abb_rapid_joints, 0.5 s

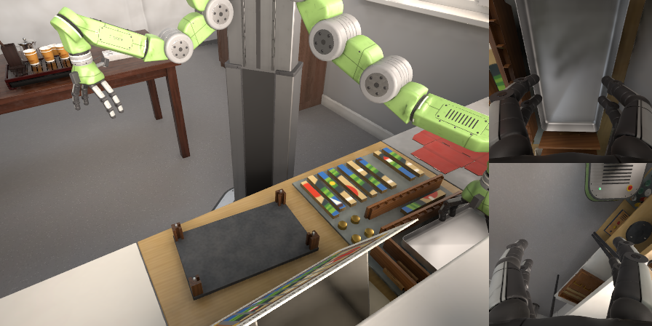R joints 35 -41 89 69 108 162 -17, 349 -384 235, 0 0 -100, 0 100 0, 126, tips 18 -74 147, 18 74 147, -18 74 147, -18 -74 147. L joints 69 36 17 30 148 102 -51, 282 715 64, 0 -1 -100, 65 76 -1, 96, tips 18 56 147, 18 -56 147, -18 -56 147, -18 56 147. Torso joints 743. Base. Camera 1004 441 721, -71 -34 -61, -41 91 -3
T_ROB_R: MoveAbsJ [35.3,-40.7,89.3,68.9,107.9,161.8,-17.4], vmax, fine, tool0;
T_ROB_R: g_MoveTo 126.1;
T_ROB_R: Set_thumb [18.4,-73.8,146.7];
T_ROB_R: Set_index [18.4,73.6,146.7];
T_ROB_R: Set_middle [-18.4,73.6,146.7];
T_ROB_R: Set_ring [-18.4,-73.6,146.7];
T_ROB_L: MoveAbsJ [68.8,36.4,17.4,30.4,148.2,102.5,-51.0], vmax, fine, tool0;
T_ROB_L: g_MoveTo 95.5;
T_ROB_L: Set_thumb [18.4,55.6,146.9];
T_ROB_L: Set_index [18.4,-55.9,146.6];
T_ROB_L: Set_middle [-18.4,-56.0,146.6];
T_ROB_L: Set_ring [-18.4,55.9,146.6];
Set_torso [743.3];
Set_base [0.0,0.0,0.0];

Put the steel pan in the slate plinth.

T_ROB_L: MoveAbsJ [68.9,37.7,15.4,29.9,149.4,99.8,-49.4], vmax, fine, tool0;
T_ROB_L: g_MoveTo 95.6;
T_ROB_L: Set_thumb [18.4,55.8,146.9];
T_ROB_L: Set_index [18.4,-56.2,146.6];
T_ROB_L: Set_middle [-18.4,-56.2,146.6];
T_ROB_L: Set_ring [-18.4,56.2,146.6];
